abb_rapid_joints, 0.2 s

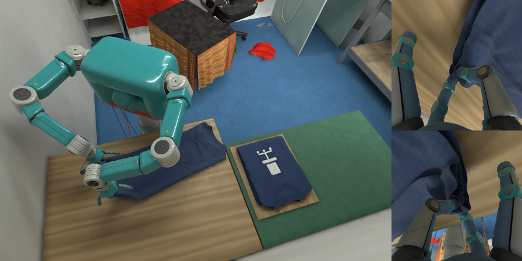R joints 98 26 -94 90 -72 67 29, 406 -4 100, -13 8 -99, -67 -74 3, 0, tips 0 -5 121, 75 0 122, 0 7 125, -76 0 122. L joints 87 35 -83 79 -95 84 -71, 538 143 102, 8 13 -99, -68 -72 -15, 0, tips 0 9 121, 75 0 122, 0 -4 124, -75 0 122. Torso joints 412. Base. Camera 643 575 1132, -47 -18 -86, -35 94 0
T_ROB_R: MoveAbsJ [97.8,26.5,-93.7,89.9,-72.4,67.3,29.1], vmax, fine, tool0;
T_ROB_R: g_MoveTo 0.0;
T_ROB_R: Set_thumb [0.0,-5.2,121.3];
T_ROB_R: Set_index [75.4,0.0,122.1];
T_ROB_R: Set_middle [0.0,7.1,124.8];
T_ROB_R: Set_ring [-75.9,0.0,121.9];
T_ROB_L: MoveAbsJ [87.3,35.1,-83.5,78.6,-95.0,83.6,-71.5], vmax, fine, tool0;
T_ROB_L: g_MoveTo 0.0;
T_ROB_L: Set_thumb [0.0,8.9,120.8];
T_ROB_L: Set_index [74.8,0.0,122.0];
T_ROB_L: Set_middle [0.0,-3.8,124.3];
T_ROB_L: Set_ring [-75.4,0.0,121.9];
Set_torso [412.4];
Set_base [0.0,0.0,0.0];

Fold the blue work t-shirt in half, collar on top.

T_ROB_R: MoveAbsJ [98.4,26.8,-92.4,90.9,-70.7,68.0,29.6], vmax, fine, tool0;
T_ROB_R: Set_thumb [0.0,23.7,96.1];
T_ROB_R: Set_index [75.3,0.0,122.2];
T_ROB_R: Set_middle [0.0,-35.0,76.1];
T_ROB_R: Set_ring [-75.5,0.0,122.1];
T_ROB_L: MoveAbsJ [88.1,37.4,-83.4,82.4,-95.3,84.4,-70.2], vmax, fine, tool0;
T_ROB_L: Set_thumb [0.0,-18.3,99.0];
T_ROB_L: Set_index [74.9,0.0,121.9];
T_ROB_L: Set_middle [0.0,36.4,75.6];
T_ROB_L: Set_ring [-75.7,0.0,121.5];
Set_base [-0.1,0.0,0.0];
